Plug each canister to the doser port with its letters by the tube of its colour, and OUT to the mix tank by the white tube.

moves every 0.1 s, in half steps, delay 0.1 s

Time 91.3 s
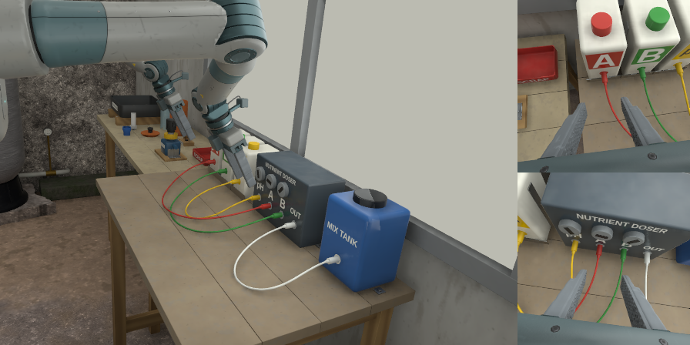C520 R502610532541589521550498413059e490506446 L447609629544589516549491413059e339515622

hold
hold
hold
hold
hold
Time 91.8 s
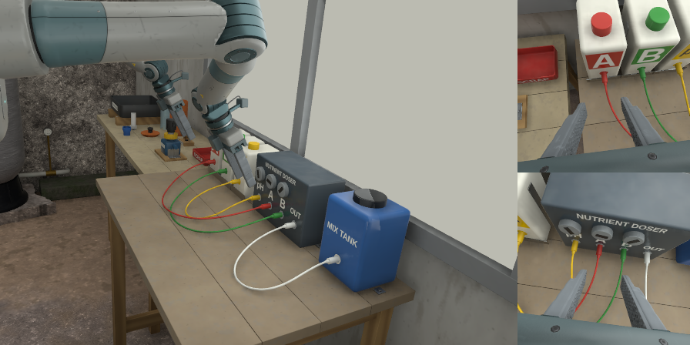C520 R502610532541589521550498413059e490506446 L447609629544589516549491413059e339515622

done
